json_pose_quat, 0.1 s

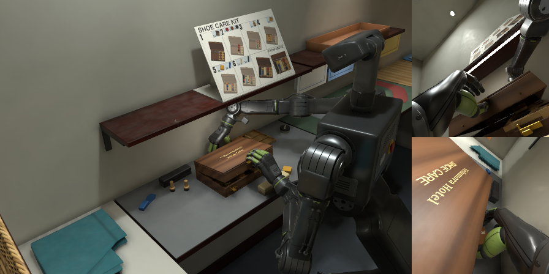R 613 -94 21, -9 4 -100, 31 95 1, 64, tips 15 7 125, 24 86 125, 6 86 126, -10 40 66, -22 39 59. L 400 -19 118, 96 -20 -18, -17 3 -98, 23, tips 15 -26 124, 21 -64 125, 4 -64 125, -13 -65 121, -28 -67 109. Base. Camera -245 1056 913, 56 -68 -48, -79 -60 -6
{"right": {"position": [0.613, -0.094, 0.021], "rotation": [0.047, -0.154, -0.987, -0.010], "gripper": 0.064, "thumb": [0.015, 0.007, 0.125], "index": [0.024, 0.086, 0.125], "middle": [0.006, 0.086, 0.126], "ring": [-0.010, 0.040, 0.066], "little": [-0.022, 0.039, 0.059]}, "left": {"position": [0.400, -0.019, 0.118], "rotation": [0.404, -0.484, 0.595, -0.499], "gripper": 0.023, "thumb": [0.015, -0.026, 0.124], "index": [0.021, -0.064, 0.125], "middle": [0.004, -0.064, 0.125], "ring": [-0.013, -0.065, 0.121], "little": [-0.028, -0.067, 0.109]}, "base": [0.000, 0.000, 0.000]}

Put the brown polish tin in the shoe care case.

{"right": {"position": [0.612, -0.094, 0.019], "index": [0.024, 0.087, 0.125]}, "left": {"gripper": 0.021, "thumb": [0.015, -0.029, 0.124], "middle": [0.003, -0.065, 0.125]}}
